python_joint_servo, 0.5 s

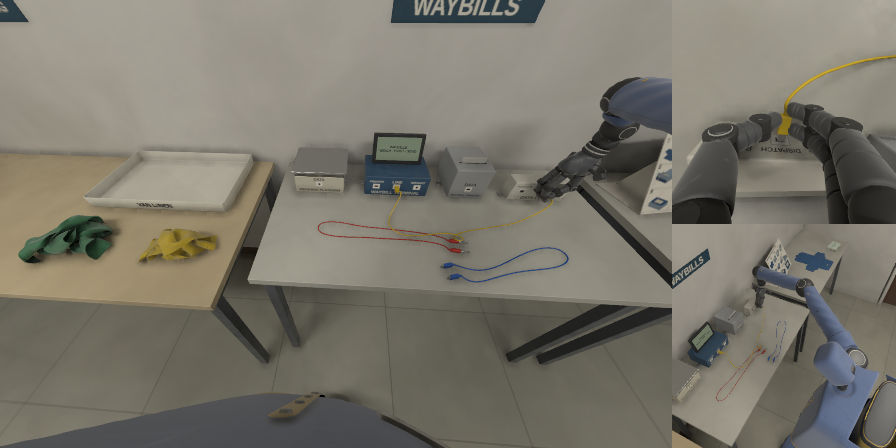R joints 101 35 -131 41 -72 38 -7, 969 -605 60, 0 12 -99, -26 96 11, 6, tips 0 -14 175, 15 12 177, -15 16 178. Torso joints 623. Base. Camera 136 11 638, 66 16 -73, 22 -97 -1
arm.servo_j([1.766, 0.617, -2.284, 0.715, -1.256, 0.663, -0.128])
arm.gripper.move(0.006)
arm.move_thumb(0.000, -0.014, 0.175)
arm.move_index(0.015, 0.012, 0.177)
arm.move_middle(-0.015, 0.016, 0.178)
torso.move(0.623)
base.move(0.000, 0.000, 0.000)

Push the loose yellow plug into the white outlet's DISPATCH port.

arm.servo_j([1.747, 0.593, -2.302, 0.663, -1.256, 0.703, -0.157])
arm.gripper.move(0.000)
arm.move_thumb(0.000, 0.011, 0.161)
arm.move_index(0.015, -0.008, 0.168)
arm.move_middle(-0.015, -0.007, 0.168)
base.move(0.000, 0.000, -0.001)
